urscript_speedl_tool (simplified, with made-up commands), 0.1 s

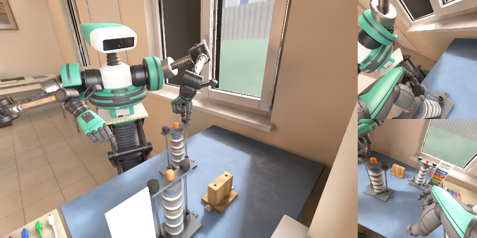R -288 349 615, 25 94 22, 68 -1 -74, 49, tips 15 3 124, 15 90 125, 6 44 75, -10 40 66, -22 39 59. L 14 330 738, 0 100 -1, 38 -1 -93, 14, tips 15 -27 124, 15 -68 125, 7 -45 63, -10 -43 56, -22 -42 51. Base. Camera 583, -2 41 91, 100 5 0

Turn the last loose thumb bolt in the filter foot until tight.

right: speedl(in_tool([0.000, 0.000, 0.000, 0.00, 0.00, 0.00]), a=5)
right: rq_move(126)
right: set_thumb([0.000, 0.000, 0.000])
right: set_index([0.000, 0.000, 0.000])
right: set_middle([0.000, 0.000, 0.000])
right: set_ring([0.000, 0.000, 0.000])
right: set_little([0.000, 0.000, 0.000])
left: speedl(in_tool([0.005, 0.004, -0.001, 0.10, 0.02, 0.25]), a=5)
left: rq_move(255)
left: set_thumb([-0.011, 0.083, 0.031])
left: set_index([-0.020, -0.107, 0.040])
left: set_middle([0.000, 0.000, 0.000])
left: set_ring([0.000, 0.000, 0.000])
left: set_little([0.000, 0.000, 0.000])
set_base([0.000, 0.000, 0.00])
